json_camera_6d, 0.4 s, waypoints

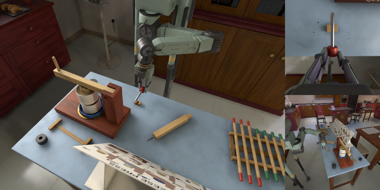R 6 -44 915, -3 67 74, -91 -33 26, 27. Base. Camera 1518, 3 -67 -75
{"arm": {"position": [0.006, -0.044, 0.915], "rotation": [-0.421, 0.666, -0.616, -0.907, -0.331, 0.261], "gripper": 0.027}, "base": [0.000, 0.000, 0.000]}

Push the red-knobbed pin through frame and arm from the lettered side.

{"arm": {"position": [-0.045, -0.119, 0.793], "rotation": [-0.421, 0.667, -0.615, -0.907, -0.332, 0.261], "gripper": 0.016}, "base": [0.000, 0.000, 0.000]}
